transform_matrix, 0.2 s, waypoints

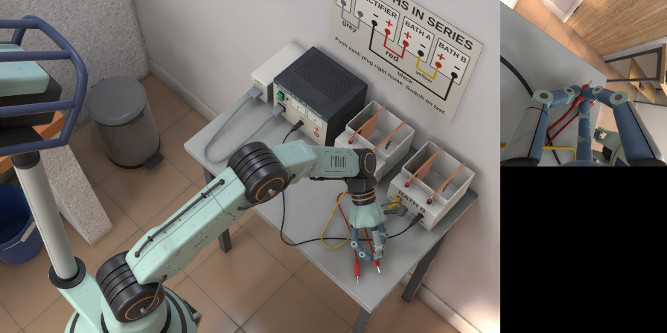R 482 -297 884, -35 -64 -69, -92 12 36, 7, tips 0 -14 146, 6 3 143, -11 8 145. Base. Camera -132 -551 2391, 33 39 -86, 71 -70 -4
matrix: 0.148 -0.925 -0.351 0.482 -0.760 0.121 -0.638 -0.297 0.632 0.361 -0.685 0.884; gripper: 0.007; thumb: 0.000 -0.014 0.146; index: 0.006 0.003 0.143; middle: -0.011 0.008 0.145
base: 0.000 0.000 0.000

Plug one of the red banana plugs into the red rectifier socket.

matrix: 0.279 -0.927 -0.250 0.478 -0.711 -0.025 -0.703 -0.295 0.645 0.374 -0.666 0.897; gripper: 0.000; thumb: 0.000 -0.009 0.144; index: 0.005 0.003 0.142; middle: -0.005 0.002 0.142
